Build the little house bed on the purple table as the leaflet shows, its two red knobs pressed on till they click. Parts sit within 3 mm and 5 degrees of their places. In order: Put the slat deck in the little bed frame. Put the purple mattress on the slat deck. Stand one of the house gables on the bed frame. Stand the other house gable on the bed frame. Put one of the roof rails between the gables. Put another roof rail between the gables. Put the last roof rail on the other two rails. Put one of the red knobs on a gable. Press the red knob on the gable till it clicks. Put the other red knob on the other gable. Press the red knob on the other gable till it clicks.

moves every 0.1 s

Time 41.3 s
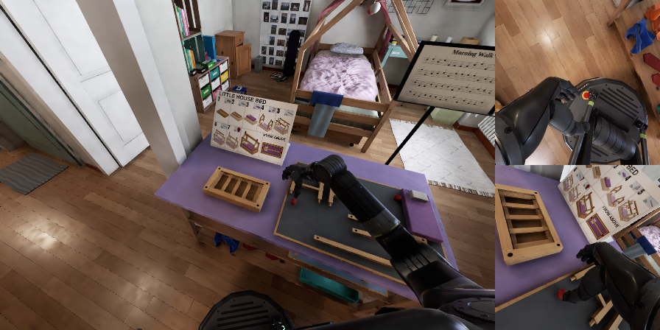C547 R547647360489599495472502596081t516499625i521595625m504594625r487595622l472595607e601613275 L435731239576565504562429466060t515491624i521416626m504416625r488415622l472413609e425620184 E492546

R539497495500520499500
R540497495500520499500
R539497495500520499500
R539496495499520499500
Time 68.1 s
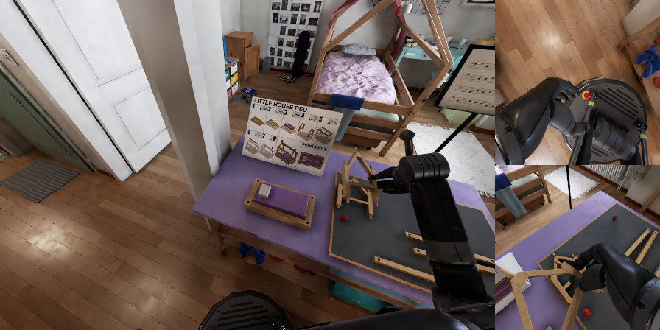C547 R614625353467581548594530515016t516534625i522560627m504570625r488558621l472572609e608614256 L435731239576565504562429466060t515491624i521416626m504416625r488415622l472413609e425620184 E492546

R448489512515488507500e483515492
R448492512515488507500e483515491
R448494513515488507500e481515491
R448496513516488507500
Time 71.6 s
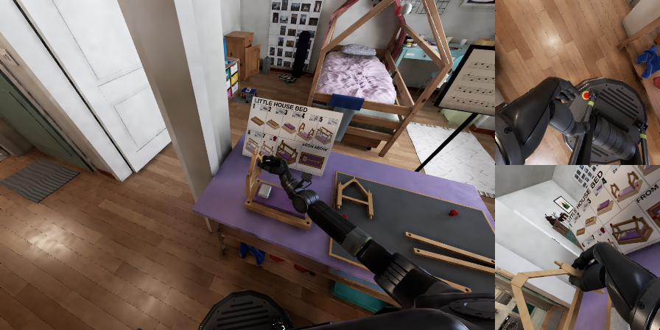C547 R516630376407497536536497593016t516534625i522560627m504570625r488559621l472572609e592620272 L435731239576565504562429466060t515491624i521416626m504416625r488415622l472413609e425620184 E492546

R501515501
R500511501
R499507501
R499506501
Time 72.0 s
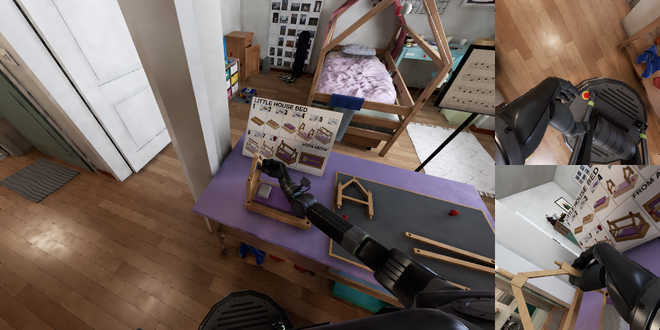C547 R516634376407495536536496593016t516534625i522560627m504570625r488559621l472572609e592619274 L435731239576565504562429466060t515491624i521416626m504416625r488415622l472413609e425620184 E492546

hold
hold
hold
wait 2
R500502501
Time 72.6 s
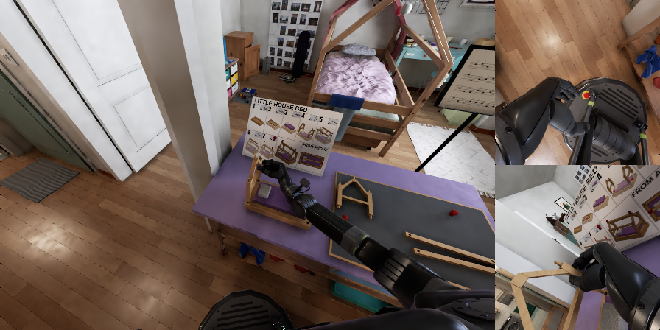C547 R516634376407495536536496593016t516534625i522560627m504570625r488559621l472572609e592619274 L435731239576565504562429466060t515491624i521416626m504416625r488415622l472413609e425620184 E492546

R500504501499500499500
R500505501
R500505501
R500505501
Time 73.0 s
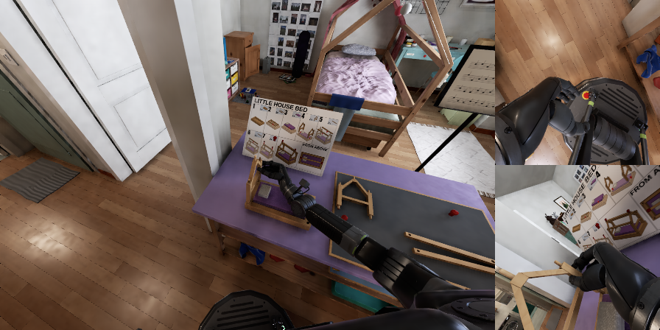C547 R516637376407496536536497593016t516534625i522560627m504570625r488559621l472572609e592619275 L435731239576565504562429466060t515491624i521416626m504416625r488415622l472413609e425620184 E492546

R500504501
R500503501
hold
hold
hold
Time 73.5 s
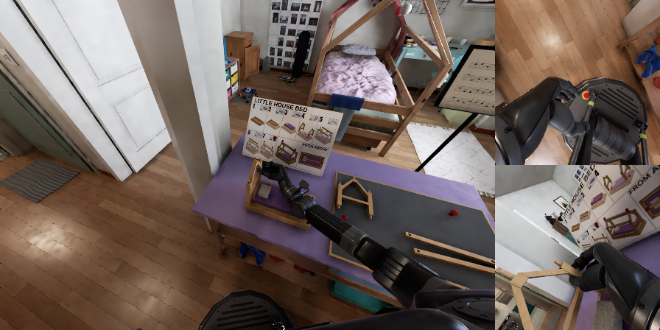C547 R516638376407496536536497593016t516534625i522560627m504570625r488559621l472572609e591619275 L435731239576565504562429466060t515491624i521416626m504416625r488415622l472413609e425620184 E492546

R500502501
R500505501
R500507501
R500506501
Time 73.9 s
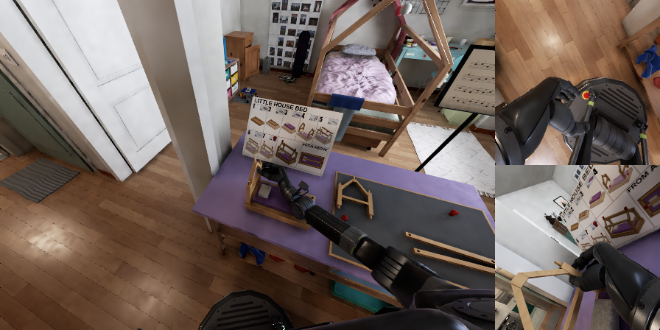C547 R516640376407496536536497593016t516534625i522560627m504570625r488559621l472572609e591619276 L435731239576565504562429466060t515491624i521416626m504416625r488415622l472413609e425620184 E492546

hold
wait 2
Rt497493500i500507501r500508500l500501500
Rt496484498i500508500r501507499
Rt497485498r502507498
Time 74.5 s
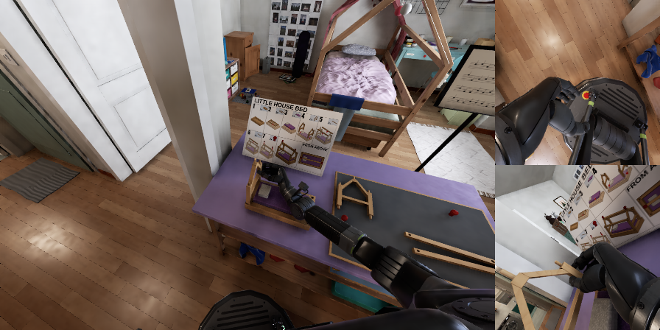C547 R516640376407496536536497593023t514529625i522564627m504570625r488564621l472572609e591619276 L435731239576565504562429466060t515491624i521416626m504416625r488415622l472413609e425620184 E492546

Rt498485498i500507500r501509500
Rt499498500i499503499r499506501
Rt500504501r498503502
Rt500507501
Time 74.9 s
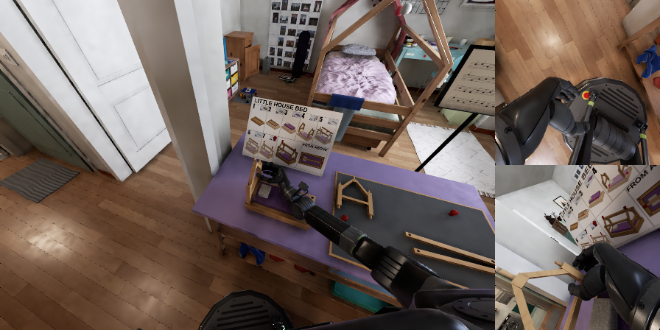C547 R516640376407496536536497593036t512519624i521569626m504570625r488571621l472572609e591619276 L435731239576565504562429466060t515491624i521416626m504416625r488415622l472413609e425620184 E492546

Ri500500499
Rt500503500
hold
Ri500501500
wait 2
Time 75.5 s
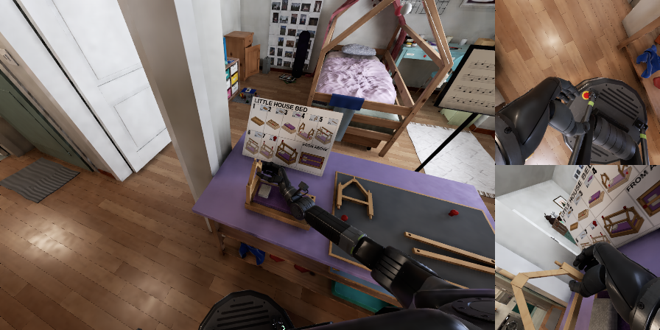C547 R516640376407496536536497593031t512524624i521570625m504570625r488570622l472572609e591619276 L435731239576565504562429466060t515491624i521416626m504416625r488415622l472413609e425620184 E492546

R508498498
R516496495
R526492491
R530489489
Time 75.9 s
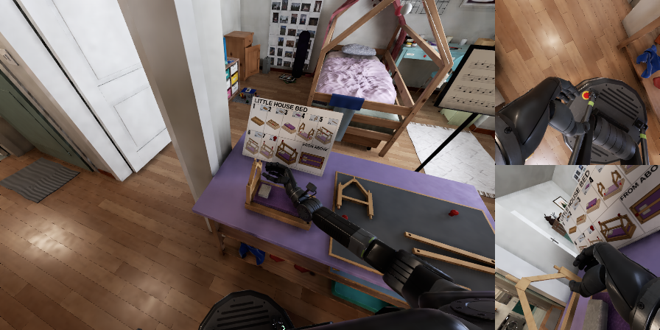C547 R524638373407496536536497593031t512524624i521570626m504570625r488570622l472572609e596617273 L435731239576565504562429466060t515491624i521416626m504416625r488415622l472413609e425620184 E492546

R535484488
R536481488
R531483490
R521488493
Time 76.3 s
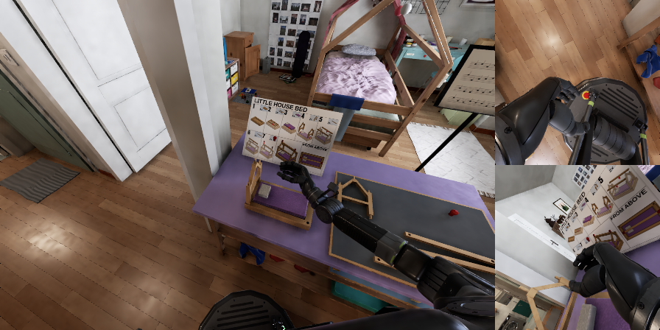C547 R537631369407497536536497593031t512524624i521570626m504570625r488570622l472572609e608610267 L435731239576565504562429466060t515491624i521416626m504416625r488415622l472413609e425620184 E492546

R510494497
hold
hold
hold
B500500499
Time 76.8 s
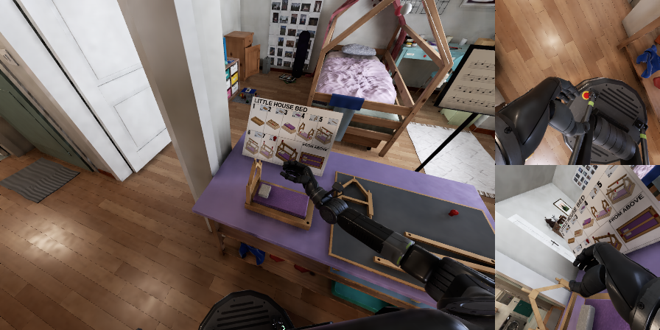C547 R538630368407496536536497593031t512524624i521570626m504570625r488570622l472572609e611609266 L435731239576565504562429466060t515491624i521416626m504416625r488415622l472413609e425620184 E492546

B503504491
B509510475
B516517457
B521522445
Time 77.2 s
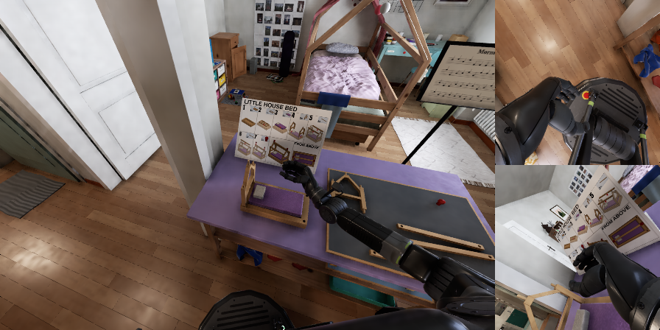C546 R538630369407496536536497593031t512524624i521570626m504570625r488570622l472572609e610609269 L434731240576565504562429466060t515491624i521416626m504416625r488415622l472413609e426620183 E492546

B524526436
B525527434
B524526436
B521522444
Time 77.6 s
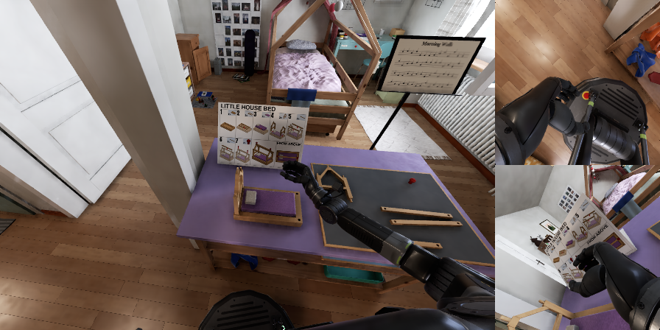C547 R539630368407496536536497593031t512524624i521570626m504570625r488570622l472572609e612609268 L435732239576564504562429466060t515491624i521416626m504416625r488415622l472413609e428620182 E492546

B516516457
B509509475
hold
hold
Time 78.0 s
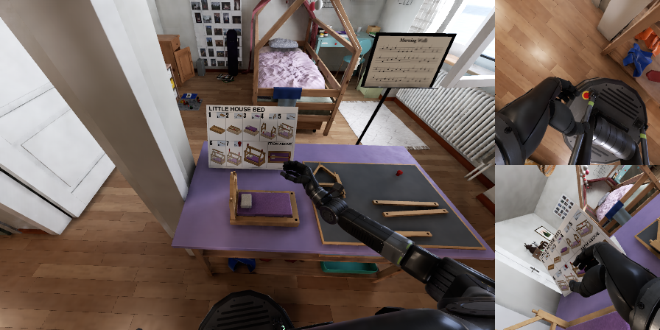C547 R539630368407496536536497593031t512524624i521570626m504570625r488570622l472572609e611609266 L435732239576564504562429466060t515491624i521416626m504416625r488415622l472413609e426620184 E492546

hold
hold
hold
R502500503498501497500 L499500501
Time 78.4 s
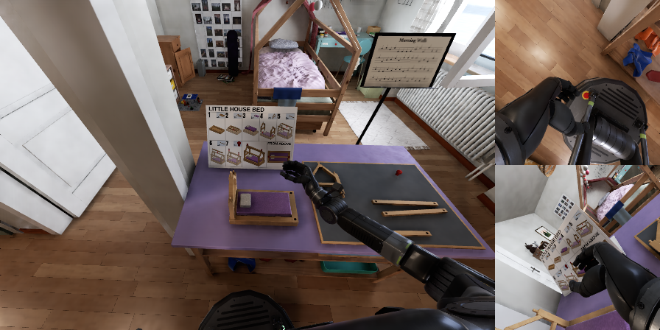C547 R538630368407497536536497593031t512524624i521570626m504570625r488570622l472572609e611609266 L435731239576565504562429466060t515491624i521416626m504416625r488415622l472413609e425620184 E492546

R507499502496502494500
R512497502493503490500
R515497503491503487500
R517496504490503485500
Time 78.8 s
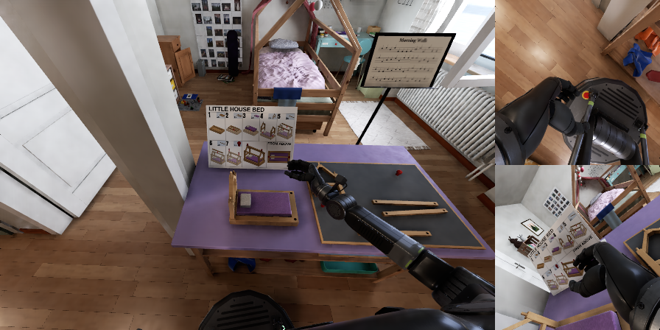C547 R544630369409514539539501592031t512524624i521570626m504570625r488570622l472572609e612609262 L435731239576565504562429466060t515491624i521416626m504416625r488415622l472413609e425620184 E492546

R518497505489504483500
R518497505488505483500
R519498505488505483500
R519497506489505483500
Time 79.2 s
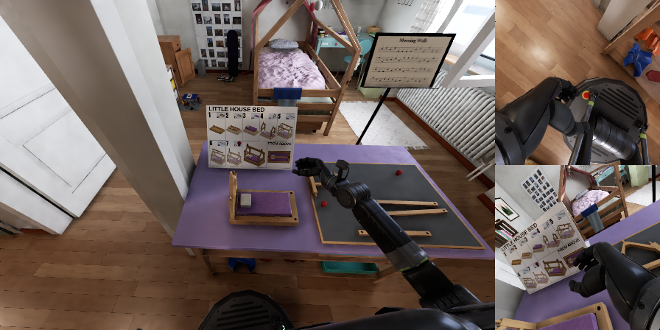C547 R552630371418541540546505589031t512524624i521570626m504570625r488570622l472573609e606616256 L435731239576565504562429466060t515491624i521416626m504416625r488415622l472413609e425620184 E492546

R519498506489504483500
R518498506489504483500e507491515
R518497506488505483500e508488517
R517497505488505483500
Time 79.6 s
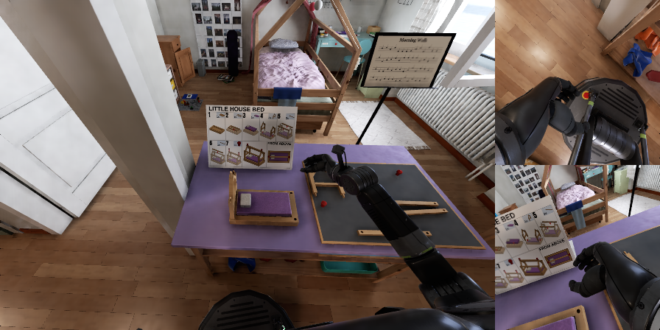C547 R560630372433565536553507584031t512524624i521570626m504570625r488570622l472573609e608613261 L435731239576565504562429466060t515491624i521416626m504416625r488415622l472413609e425620184 E492546

R517497505488505483500
R518498506489505484500
R520499507488507484500
R521500507488509485500
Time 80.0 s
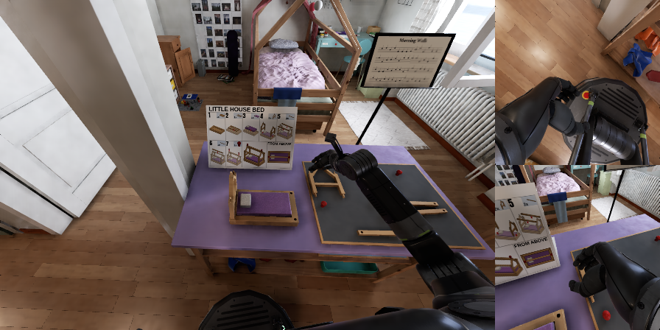C547 R569630374453583529562508578031t512524624i521570626m504570625r488570622l472573609e609609270 L435732239576565504562429466060t515491624i521416626m504416625r488415622l472413609e425620184 E492546

R521501507488511487500
R522502506488512488500
R522502506489514490500
R522503507490515491500
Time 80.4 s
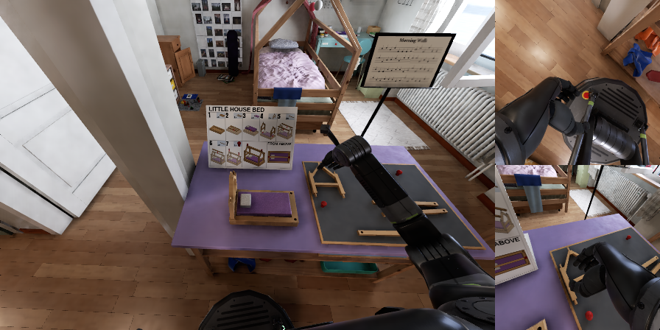C547 R579631376471593522576509564031t512524624i521570626m504570625r488570622l472573609e606606279 L435732239576565504562429466060t515491624i521416626m504416625r488415622l472413609e425620184 E492546

R522505507491517493500
R523505507492518494500
R523505507492519494500
R523505506492518494500
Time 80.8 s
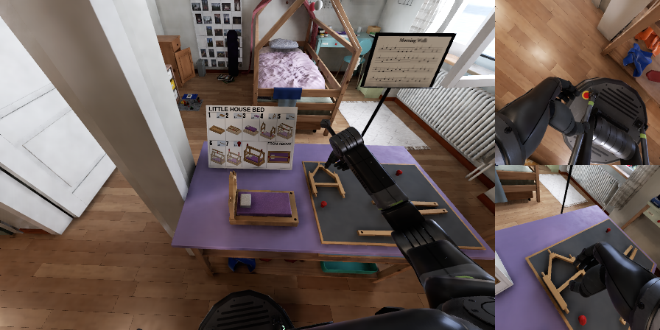C547 R589634378484597517590508542031t512524624i521570626m504570625r488570622l472573609e601604286 L435732239576565504562429466060t515491624i521416626m504416625r488415622l472413609e425620184 E492546

R522506507492518495500
R523506507492519495500
R522506507492519495500
R523507506493519495500
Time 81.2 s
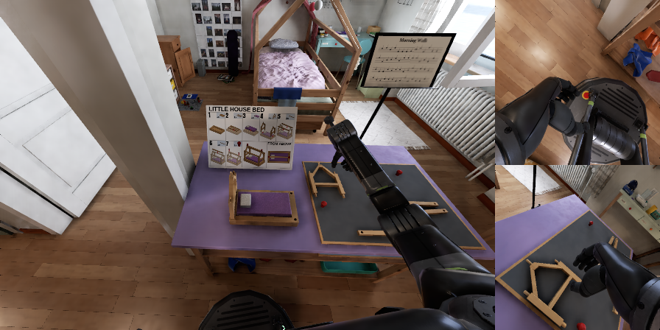C547 R599636380493599509599505516031t512524624i521570626m504570625r488570622l472573609e595601295 L435732239576565504562429466060t515491624i521416626m504416625r488415622l472413609e425620184 E492546

R522511506493518495500
R519523505494515495500
R513534505495511496500
R507534503498506498500
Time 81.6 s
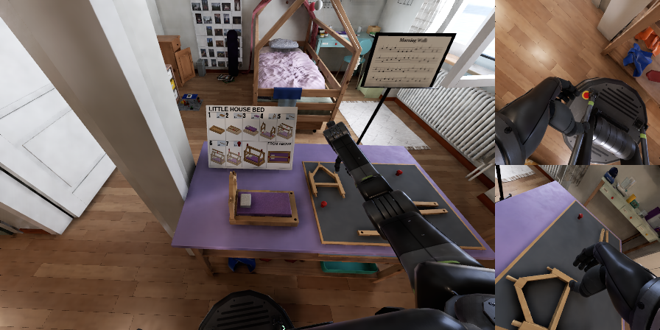C547 R606647382500600501600500497031t512524624i521570626m504570625r488570622l472573609e588598302 L435732239576565504562429466060t515491624i521416626m504416625r488415622l472413609e425620184 E492546

R502526501
R500514500
hold
hold
hold
